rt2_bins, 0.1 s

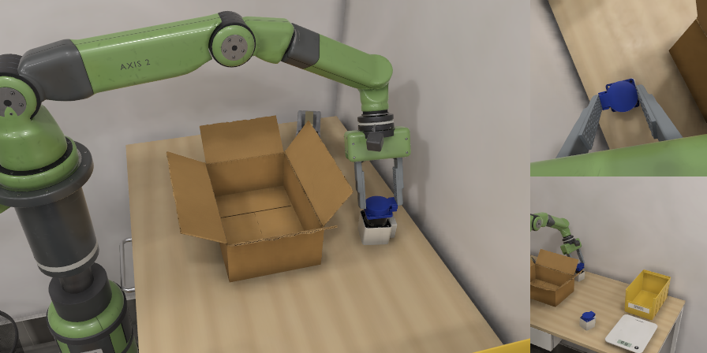R 481 336 78, 31 -34 -89, -83 -55 -8, 56. Camera 659 -381 682, -41 68 -61, 86 51 0

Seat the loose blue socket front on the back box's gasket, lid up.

0 128 128 128 128 128 128 140
